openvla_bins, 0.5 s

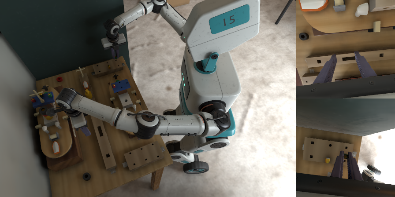R -205 -267 1270, -7 40 91, 92 -32 21, 12. L -294 138 950, 0 54 84, -42 -77 49, 56. Base. Camera 1011, 0 -54 -84

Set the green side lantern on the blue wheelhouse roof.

156 174 52 128 128 128 0 128 128 128 128 128 128 112 128 128 128
